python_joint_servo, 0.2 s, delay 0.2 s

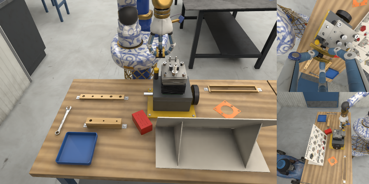R joints -26 4 14 111 -1 64 28, 348 235 1024, 0 1 -100, 98 21 0, 33, tips 0 -21 144, 23 11 145, -23 11 146. Torso joints 488. Base. Camera 1024 341 1450, -68 -22 -70, -26 96 -4
arm.servo_j([-0.454, 0.078, 0.239, 1.939, -0.015, 1.119, 0.487])
arm.gripper.move(0.033)
arm.move_thumb(0.000, -0.021, 0.144)
arm.move_index(0.023, 0.011, 0.145)
arm.move_middle(-0.023, 0.011, 0.146)
torso.move(0.488)
base.move(0.000, 0.000, 0.000)

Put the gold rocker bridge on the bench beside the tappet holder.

arm.servo_j([-0.403, 0.050, 0.200, 2.086, -0.009, 1.005, 0.397])
arm.gripper.move(0.018)
arm.move_thumb(0.000, -0.011, 0.140)
arm.move_index(0.002, 0.003, 0.135)
arm.move_middle(-0.002, 0.002, 0.136)
